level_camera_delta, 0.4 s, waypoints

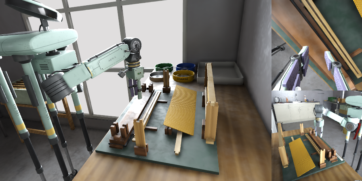R -34 388 825, 0 100 0, 54 0 -84, 39. Base. Camera 514, -4 41 91, 99 10 0

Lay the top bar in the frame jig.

R539526487500448500500 B500500500
